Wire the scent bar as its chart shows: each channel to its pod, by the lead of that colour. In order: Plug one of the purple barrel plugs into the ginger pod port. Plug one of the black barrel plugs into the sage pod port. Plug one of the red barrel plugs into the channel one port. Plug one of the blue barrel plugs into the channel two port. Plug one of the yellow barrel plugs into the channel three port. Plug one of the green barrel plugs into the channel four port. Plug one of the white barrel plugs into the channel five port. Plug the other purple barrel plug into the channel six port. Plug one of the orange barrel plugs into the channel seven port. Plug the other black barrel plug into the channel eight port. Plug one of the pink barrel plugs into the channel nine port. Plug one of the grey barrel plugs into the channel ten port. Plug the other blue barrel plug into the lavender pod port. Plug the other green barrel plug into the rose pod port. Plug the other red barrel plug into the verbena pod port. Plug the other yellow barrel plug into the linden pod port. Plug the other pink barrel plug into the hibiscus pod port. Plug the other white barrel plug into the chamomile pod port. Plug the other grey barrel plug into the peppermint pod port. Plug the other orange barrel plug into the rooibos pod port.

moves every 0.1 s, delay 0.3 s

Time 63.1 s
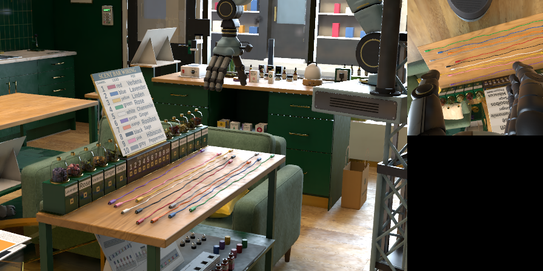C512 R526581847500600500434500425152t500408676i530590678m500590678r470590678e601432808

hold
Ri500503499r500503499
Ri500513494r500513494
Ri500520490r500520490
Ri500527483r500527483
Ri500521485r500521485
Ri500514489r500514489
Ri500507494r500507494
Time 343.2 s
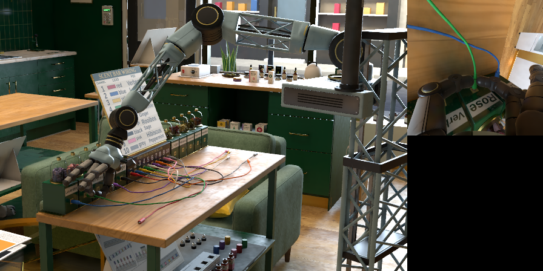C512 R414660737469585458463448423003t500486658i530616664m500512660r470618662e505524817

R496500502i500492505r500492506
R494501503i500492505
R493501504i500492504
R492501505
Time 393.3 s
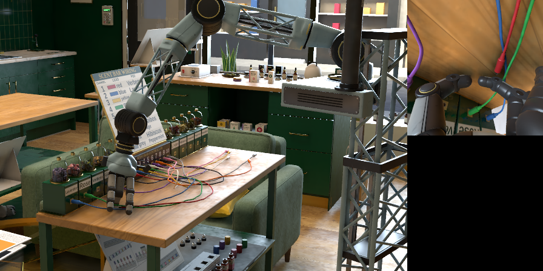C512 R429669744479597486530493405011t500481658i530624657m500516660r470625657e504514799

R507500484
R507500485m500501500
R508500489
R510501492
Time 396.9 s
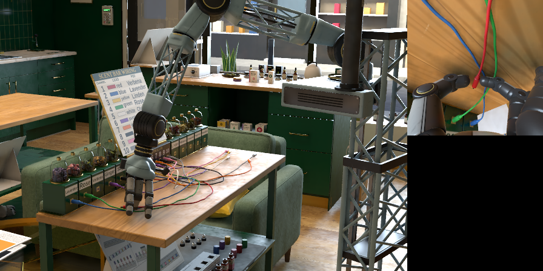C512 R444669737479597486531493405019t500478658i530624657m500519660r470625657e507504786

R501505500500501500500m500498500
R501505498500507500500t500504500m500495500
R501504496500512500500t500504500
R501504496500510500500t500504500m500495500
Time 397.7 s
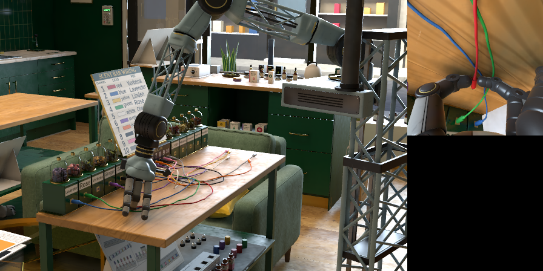C512 R445669736477597489519494402008t500482657i530624657m500513659r470625657e508502778

Ri500496504r500495504
Rt500503499i500495504m500494498r500494505
Rt500503499i500493505m500494498
R500500500i500493505m500493498r500495504
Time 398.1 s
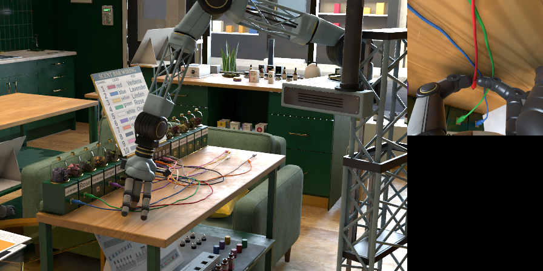C512 R445669736477597489519494402006t500483657i530624657m500513659r470625657e508502778

R500496500t500504498m500492497r500495504
R500492500
R500488500t500506497i500496503m500490495r500496503
R500484500t500507497i500495504r500496503
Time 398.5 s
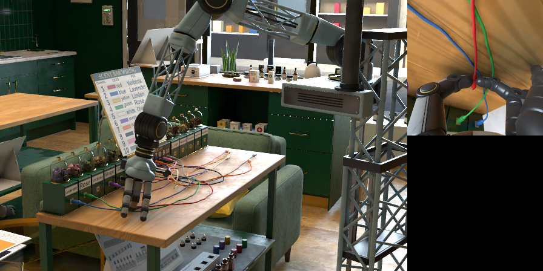C512 R445669736477597489519494402005t500484657i530618662m500512659r470618662e508502778

R500483500i500493505m500489495r500494504
R500483500i500492505m500489494r500493505
R500485500t500508496i500492505m500488494r500493504
R501490500i500492505r500494504
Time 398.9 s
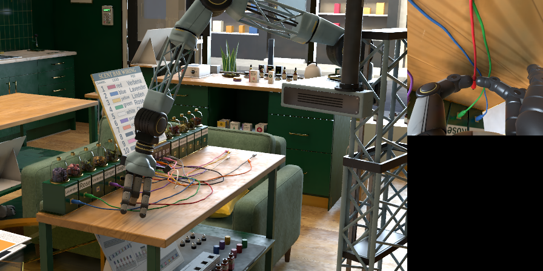C512 R445664736477597489519494402005t500484657i530612667m500511659r470612667e510498780

Ri500492504
Ri500493503r500496502
Ri500495502r500498501
hold
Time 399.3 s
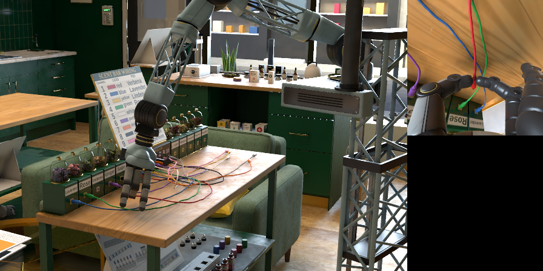C512 R445659736477597489519494402004t500484658i530602673m500511660r470605672e511494781

R497496503499502500500i500498501r500498501
R493490508498506499500
R490486513497510499500
R488486515496514499500
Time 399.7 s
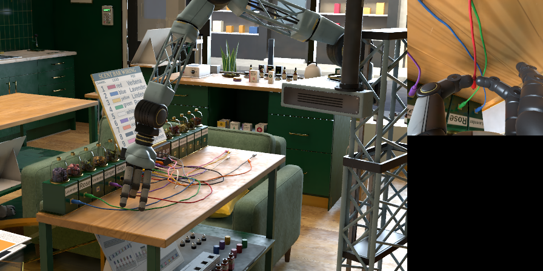C512 R445659736477597489518493402004t500484658i530596676m500511660r470602674e511494782

R487489515495517499500m500487492r500498501
R485493515495518499500t500510494m500484490
R484498516495518500500t500512493m500482489
R483502515495518500500t500513492m500480487
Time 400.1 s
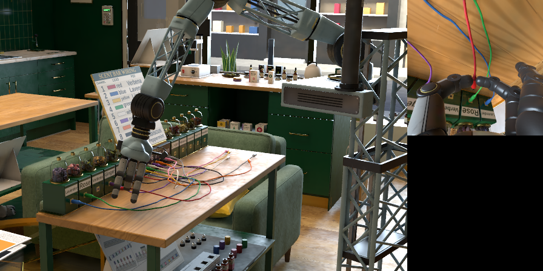C512 R440654741477597489503489401004t500484658i530595676m500511660r470600674e511492786

R483508513495517500500t500515491m500477485r500499500
R482512513496515501500m500477484
R483515512497511501500t500516490m500475483r500499500
R485514508r500498501
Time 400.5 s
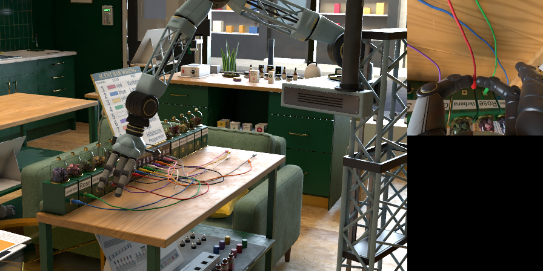C512 R433654747474596488475481405004t500484658i530595676m500511660r470598675e510494790

R491511506
R496505503t500514491i500498501m500479486r500496501
Rt500510494i500495502m500484490r500496502
Rt500508496i500496502m500487493r500496501
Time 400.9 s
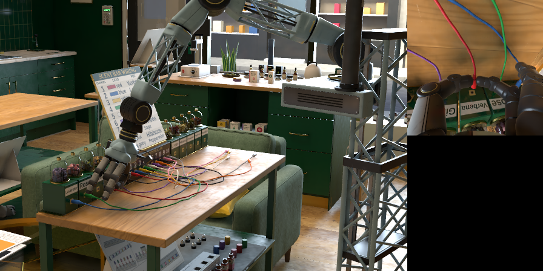C512 R427660751473595488466479408004t500484658i530595676m500511660r470596676e508501791

Ri500499500r500499500
Ri500509496r500508496
Rt500508495i500516492r500516492
Ri500515492r500515492
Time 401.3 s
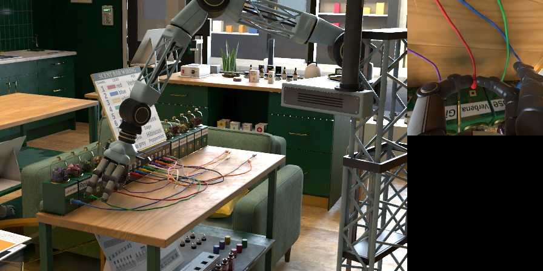C512 R427660751472595488466479408004t500484658i530591678m500511660r470591677e508501791

Ri500515491r500515491
Ri500514490r500514490
Ri500514490r500514490
Ri500511491r500510492
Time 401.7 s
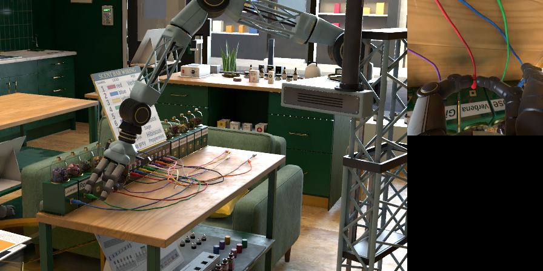C512 R427660751472595488466479408004t500484658i530609669m500511660r470609669e508501791

Ri500507494r500507495
Ri500505496r500505496
hold
hold
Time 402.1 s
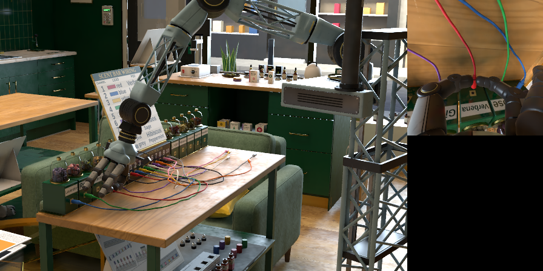C512 R427660751472595488466479408004t500484658i530623658m500511660r470623658e508501791

R495500502500501499500
R490500504499502497500
R490500504
R494500504
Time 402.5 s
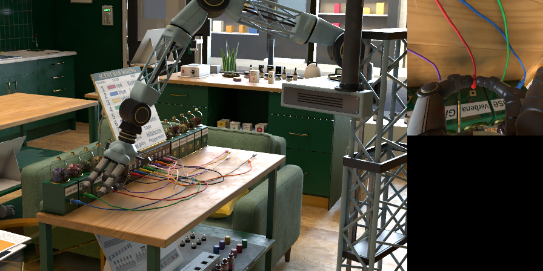C512 R426660752472595488466479408004t500484658i530626655m500511660r470625656e508502791

R498499501
R497499501
R497500502
R497500502
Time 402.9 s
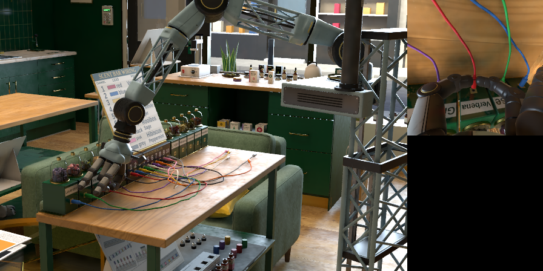C512 R423660753475596488464479409004t500484658i530626655m500511660r470625656e507505795

hold
R499499501
hold
hold
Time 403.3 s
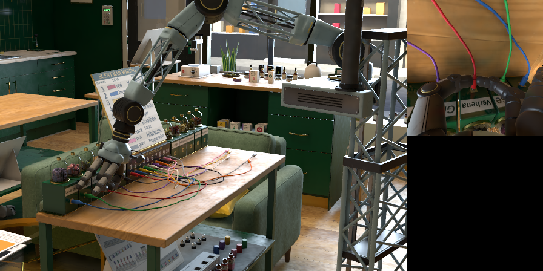C512 R422660753475596488464479409004t500484658i530626655m500511660r470625656e507505796

R499499500500499500500
R498499500
R497499500500498500500
R496499500
R495499501
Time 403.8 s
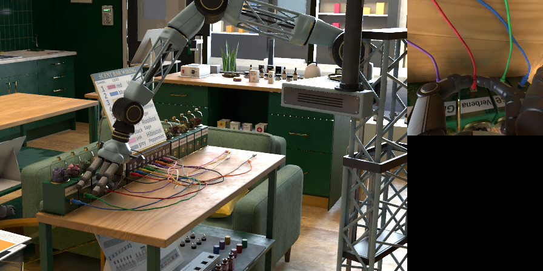C512 R422660753475596488465479409004t500484658i530626655m500511660r470625656e507505796

R495499502500499501500
R494499502
R494499502500499500500
R494499502500499500500
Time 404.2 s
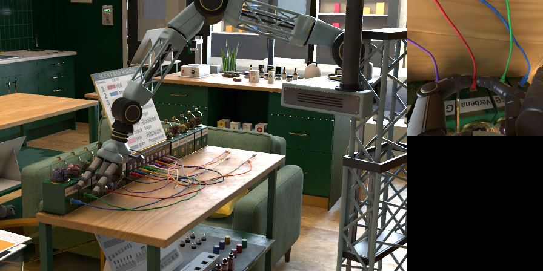C512 R421660753475596487466479408004t500484659i530626655m500511660r470625656e506506797

R496499501
R499499500r500505495
R501499498
R502499498r500505495
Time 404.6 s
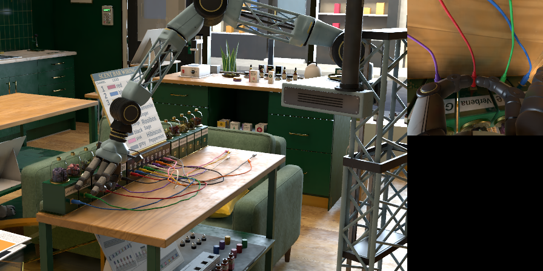C512 R420661754475596487468479408004t500483659i530626655m500510660r470625656e506507798

Rr500503497
R501499499r500499501
Rr500497503
hold
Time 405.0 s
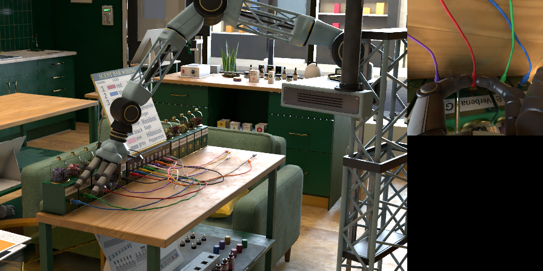C512 R421660754475596487467479408004t500483659i530626655m500510660r470630651e506507798

hold
R500499500501501503500
R500498501502502505500
R499497501
R499497502501500502500
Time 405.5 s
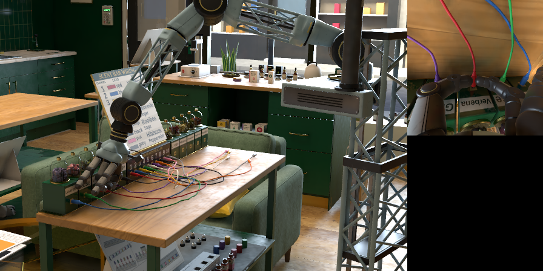C512 R421661754475596487467479408004t500483659i530626655m500510660r470628654e506506797

R498498503
R497499502
hold
R498500501
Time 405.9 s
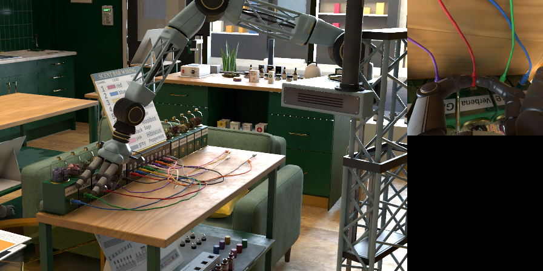C512 R421660754471595489467479408004t500483659i530626656m500511660r470628654e507504793

hold
R498499501
R499500501
hold
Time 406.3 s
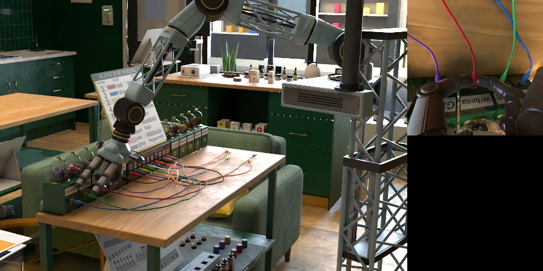C512 R420660754470595489467479408004t500483659i530626656m500511660r470628654e507504793

hold
Rt500505498i500497502m500495497r500495505
Rt500508496i500494505m500489494r500493507
R501499500t500512493i500493506m500482489
R503499499500500500500t500516490i500492506m500477485r500492507
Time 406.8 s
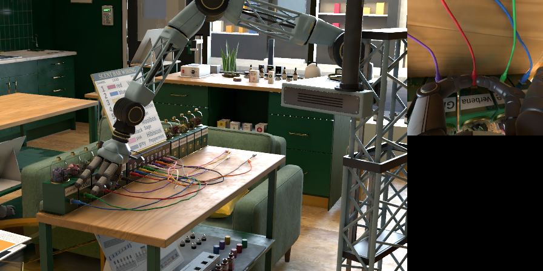C512 R420660754470595489467479408004t500483659i530626656m500511660r470628654e507504793

R507499497t500517489i500492506m500475483r500492507
R513499494500499500500t500518488i500492506m500474482r500492506
R520500491502495499500t500515490i500492505m500479485r500492506
R525500490505490498500t500512493i500492505m500484490r500492506e504490490
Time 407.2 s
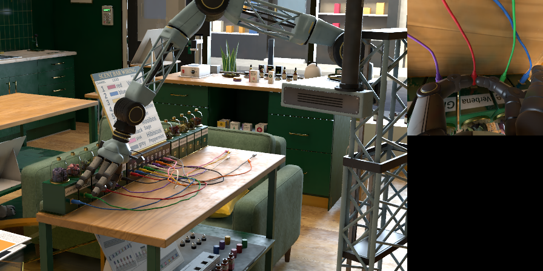C512 R421660754470595489468479408004t500484659i530617663m500511661r470620661e507503792

R528503491507487498500t500509494i500492505m500487492r500492505e503492487
R528507493508486498500t500511493i500492505m500485490r500493504
R523514495507488498500t500513492i500492505m500482489r500497502
R516518496506490499500t500514491i500492504m500480487r500495503
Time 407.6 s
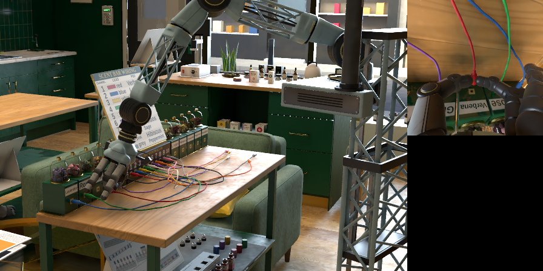C512 R429660751472596490476483404004t500484659i530607670m500511661r470611668e509499788

R508518499504494499500t500516490m500478485
R504514499t500513492i500496502m500482489r500497502
R501508501i500496502m500481488r500498501
Rt500515491m500479487r500499500
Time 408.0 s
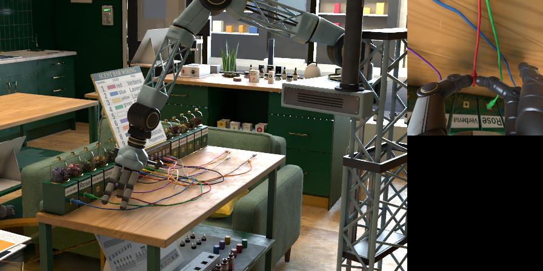C512 R437666749475597495492493401004t500484659i530598675m500511661r470604673e508501781

Rt500516489i500495502m500477484r500501499
Rt500518488m500474482r500499500
Rt500519488m500473481r500497501
hold
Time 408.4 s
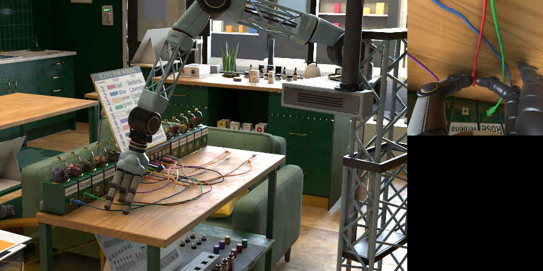C512 R437667749476597493493491401004t500484659i530599674m500511661r470601674e508502784

Rr500496501
R501504500t500519487r500496501
Rt500516489i500499501m500476484r500501499
Rt500507494i500506497m500489491r500513493
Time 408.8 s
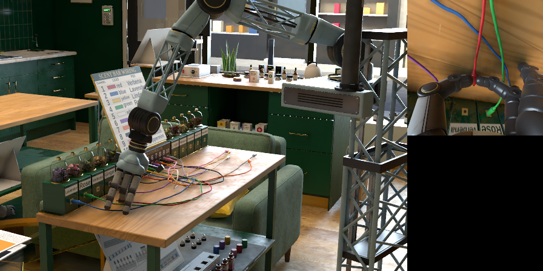C512 R437667749476597493492490401003t500484660i530599674m500511661r470598675e508502784

Rt500498497i500515492m500503497r500523487
Rt500496498i500521486m500507499r500519488
Rt500495499i500518487m500508500r500515488
Ri500512490m500506501r500509492
Rt500498500i500505495m500502500
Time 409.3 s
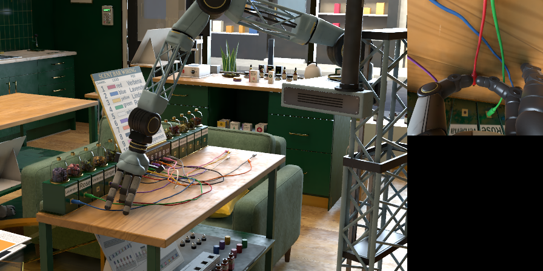C512 R438668749476597493493491401005t500484658i530611668m500512659r470613666e508503783

Ri500501499r500503498
hold
hold
hold
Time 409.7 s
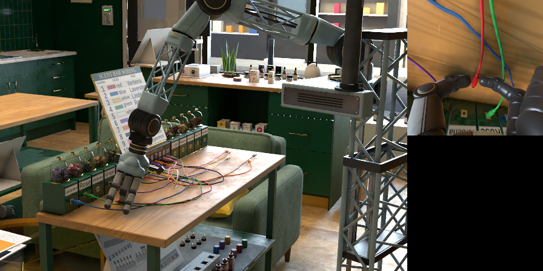C512 R438669749476597495493493400016t500480657i530625657m500519660r470624657e508502781

R500501500
R502502500
R504501500
R506501500
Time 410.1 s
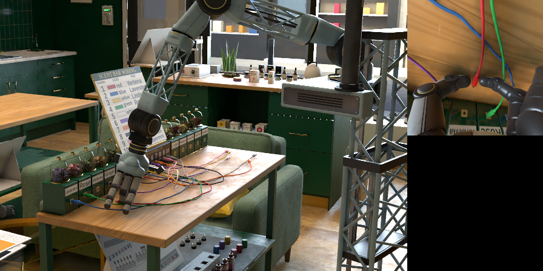C512 R438669749476597495493493400016t500479657i530625657m500518660r470625657e508502781

R506501500
R505503500
R502504500
R501504500
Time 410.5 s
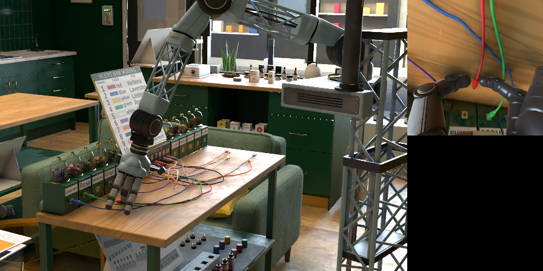C512 R439669749475597495493493400016t500479657i530625657m500518660r470625657e508502779

Rt500500501
Rt500500502
hold
Rt500500503
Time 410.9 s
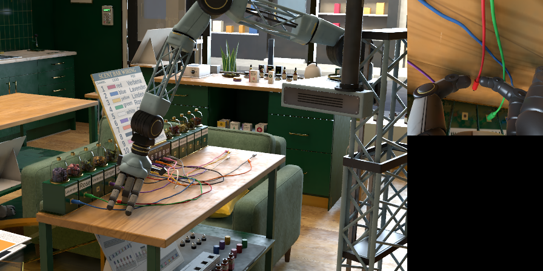C512 R440670749475597496493494400015t500480656i530625657m500518660r470625657e508502779

Rt500499503
hold
R501504499
R500504499499501500500
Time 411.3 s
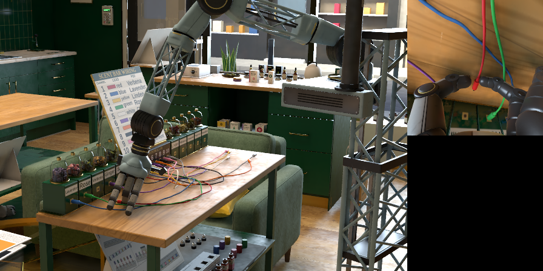C512 R440669749475597496493494400015t500481657i530625657m500518660r470625657e508502779

R497502497499507500500t500498503
R494500496499512500500
R495502496499510501500
R497505498
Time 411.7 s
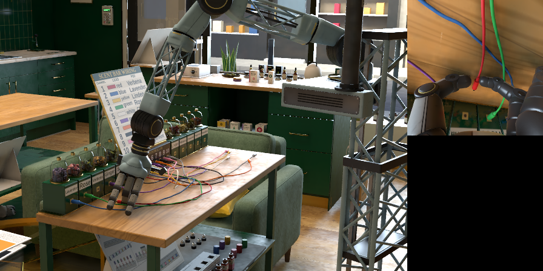C512 R440669749476597496489494401015t500480657i530625657m500518660r470625657e508502778

hold
hold
hold
hold
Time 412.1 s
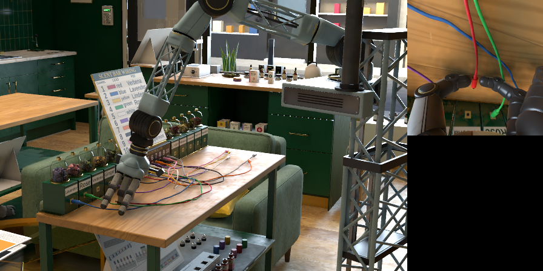C512 R438669748475597498481493402015t500480658i530625657m500518660r470625657e509502774

hold
hold
hold
hold
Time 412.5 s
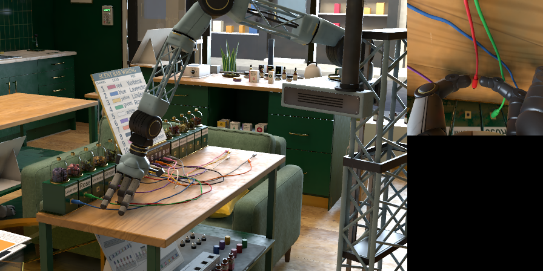C512 R438669748475597498481493402015t500480658i530625657m500518660r470625657e509502774

hold
hold
Rt500500501m500499500
Rt500504500m500496500
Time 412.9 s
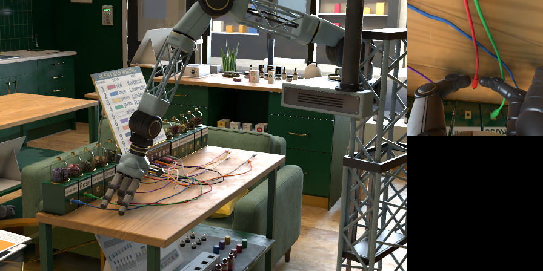C512 R438669748475597498481493402015t500480658i530625657m500518660r470625657e509502774

R500505499
Rt500504500m500496500
R500504499t500503501m500495500
hold
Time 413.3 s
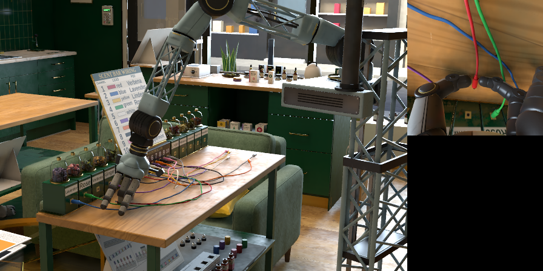C512 R438669748475597498481493402010t500482657i530625657m500516660r470625657e509502774

Rt500499500i500499501m500496498
Rt500506496i500496504m500487492r500496503
Rt500511493i500493506m500479486r500493506
Rt500513492i500491507m500478485r500493506
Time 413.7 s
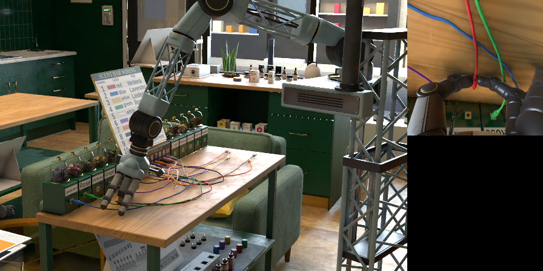C512 R438670748475597498481493402006t500484657i530625657m500513660r470625657e509502774

Rt500515492i500491507m500477485r500492506
Ri500492506r500492506
Ri500493505m500476485r500492506
Ri500493505r500492505
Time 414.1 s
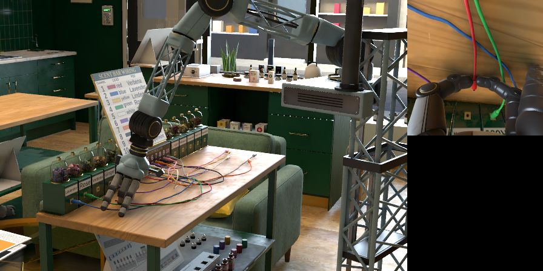C512 R438670748475597497481492402004t500484656i530616664m500512659r470617664e509502774

Rt500515492r500492505
hold
Ri500494504m500475483r500493504
hold
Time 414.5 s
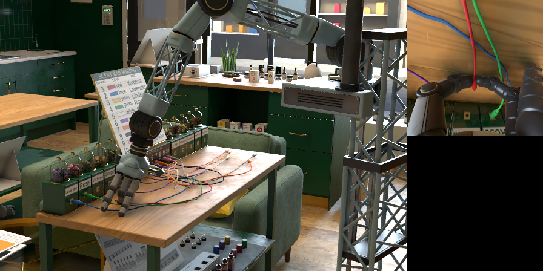C512 R438669747474597496481491402004t500485657i530614666m500512660r470607670e508502775

hold
R500501502t500516491r500496502
R500497502
R500493502
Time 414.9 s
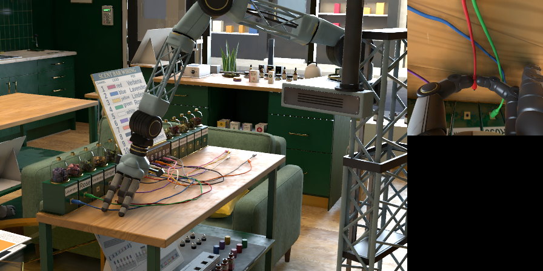C512 R438669747474597496481491402004t500485657i530612667m500512660r470601674e508502776

R501490501
R501486500
R501484499t500513492i500503498m500478486r500497501
R500485500t500510495i500502499m500483490r500496502
